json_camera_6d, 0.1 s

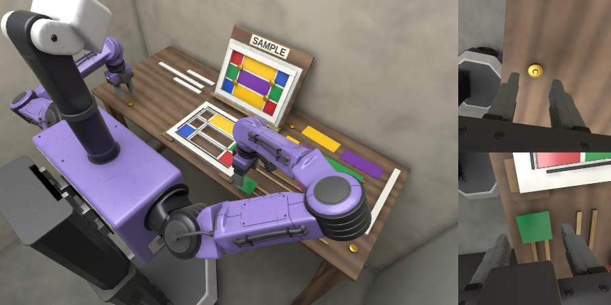R 55 71 894, -1 61 79, 59 -63 50, 71. L -437 -251 1153, 0 62 79, 63 -61 48, 41. Base. Camera 819, 0 -62 -79
{"right": {"position": [0.055, 0.071, 0.894], "rotation": [-0.807, -0.469, 0.359, 0.591, -0.635, 0.498], "gripper": 0.071}, "left": {"position": [-0.437, -0.251, 1.153], "rotation": [-0.773, -0.499, 0.390, 0.634, -0.606, 0.480], "gripper": 0.041}, "base": [0.000, 0.000, 0.000]}

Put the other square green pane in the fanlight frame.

{"right": {"position": [0.056, 0.077, 0.901], "rotation": [-0.807, -0.468, 0.360, 0.591, -0.634, 0.499], "gripper": 0.071}, "left": {"position": [-0.437, -0.251, 1.153], "rotation": [-0.773, -0.499, 0.390, 0.634, -0.607, 0.480], "gripper": 0.041}, "base": [0.000, 0.000, 0.000]}
